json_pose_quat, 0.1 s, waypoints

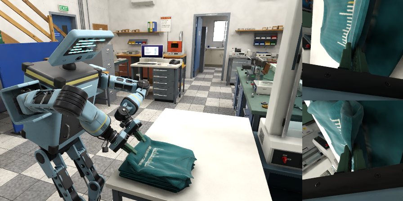R 476 -65 120, 75 19 -64, -65 -1 -76, 6. L 474 59 120, 75 -20 -63, -65 -2 -76, 7. Base. Camera 868 -827 696, -34 88 -32, 93 35 -1
{"right": {"position": [0.476, -0.065, 0.120], "rotation": [0.353, -0.671, 0.607, -0.237], "gripper": 0.006}, "left": {"position": [0.474, 0.059, 0.120], "rotation": [0.227, -0.614, 0.664, -0.362], "gripper": 0.007}, "base": [0.000, 0.000, 0.000]}

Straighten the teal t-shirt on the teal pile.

{"right": {"position": [0.495, -0.067, 0.141], "rotation": [0.357, -0.669, 0.605, -0.243], "gripper": 0.000}, "left": {"position": [0.490, 0.061, 0.141], "rotation": [0.246, -0.605, 0.659, -0.374], "gripper": 0.000}}
